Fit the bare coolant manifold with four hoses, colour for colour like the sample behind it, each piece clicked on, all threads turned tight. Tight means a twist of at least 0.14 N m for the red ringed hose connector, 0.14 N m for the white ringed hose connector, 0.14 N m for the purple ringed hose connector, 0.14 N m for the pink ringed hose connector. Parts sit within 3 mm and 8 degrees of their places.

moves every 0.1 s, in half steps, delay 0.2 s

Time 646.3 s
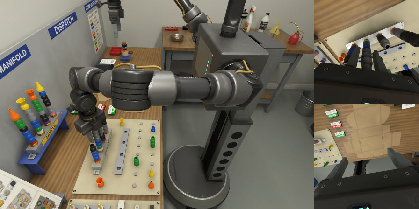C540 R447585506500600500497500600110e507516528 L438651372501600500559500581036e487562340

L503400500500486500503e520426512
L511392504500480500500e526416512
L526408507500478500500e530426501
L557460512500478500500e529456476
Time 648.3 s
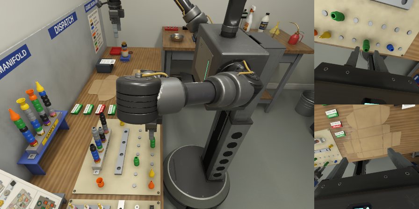C540 R447585506500600500497500600110e507516528 L499660384500600500502500600039e490563331

hold
L500524500
L500550500e488540507
L500576500e484562508
L499582498
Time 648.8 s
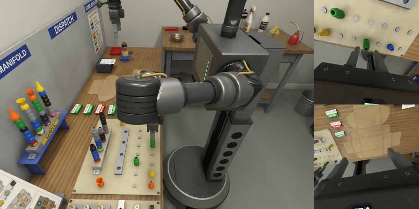C540 R447585506500600500497500600110e507516528 L499662384500600500501500600039e489567331

L500576500
L502560499500500500500
L502536499
L502520499
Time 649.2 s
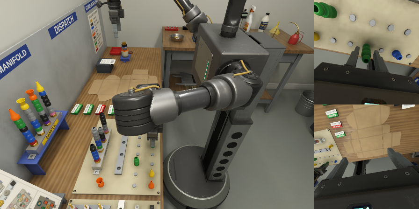C540 R447585506500600500497500600110e507516528 L499677384500600500501500600039e487579333

hold
hold
hold
L500500500500500500479
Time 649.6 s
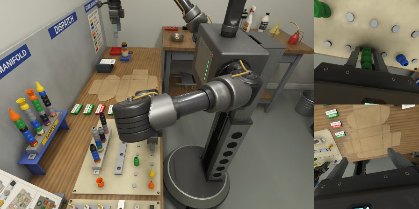C540 R447585506500600500497500600110e507516528 L499680384500600500501500600039e487581332

hold
hold
hold
hold
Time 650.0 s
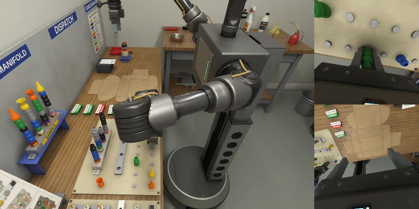C540 R447585506500600500497500600110e507516528 L499680384500600500501500600024e487581332

hold
L500500500500500500490
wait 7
L493482501
L483464501
L457446502
L430438501
L406436503e509438498
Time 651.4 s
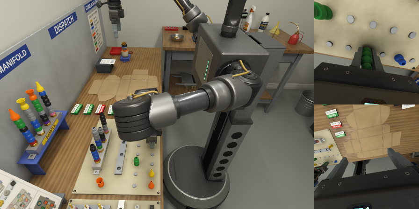C540 R447585506500600500497500600110e507516528 L497676384500600500501500600024e488576332

L393434503
L390438503
L390438503
L390438503
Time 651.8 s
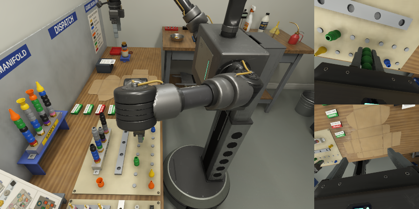C540 R447585506500600500497500600110e507516528 L479664385500600500501500600024e489566332

L389436504
L390438503e490460547
L392442501
L402452501
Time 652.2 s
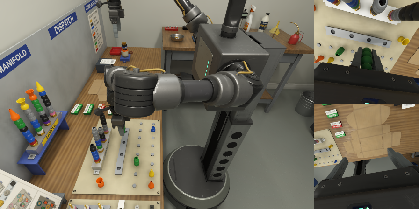C540 R447585505500600500497500600110e507516528 L459653385501600500501500600024e488559339

L415468501
L443492500
L469510500
L492514499
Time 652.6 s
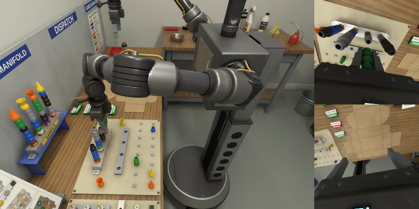C540 R447585506500600500497500600110e507516528 L441645386501600500502500600024e485556349

L497508500
hold
hold
hold
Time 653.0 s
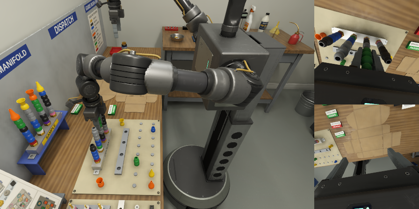C540 R447585505500600500497500600110e507516528 L439647386500600500501500600024e485558350

L500514500
L500528500
L502538499
L500536500
L500532500
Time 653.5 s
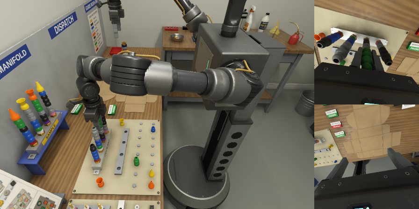C540 R447585506500600500497500600110e507516528 L439650386500600500501500600024e484560350

L500534500
hold
hold
L500516500
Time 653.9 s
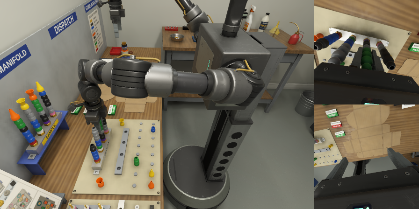C540 R448585506500600500497500600110e507515528 L439651386499600500501500600024e484561350

L500500500
L500496500
hold
hold
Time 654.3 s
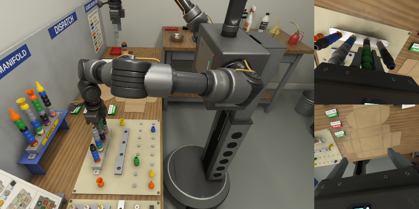C540 R447585506500600500497500600110e507516528 L439651386500600500501500600024e484561349

hold
hold
L498498501
L498500501500500500512
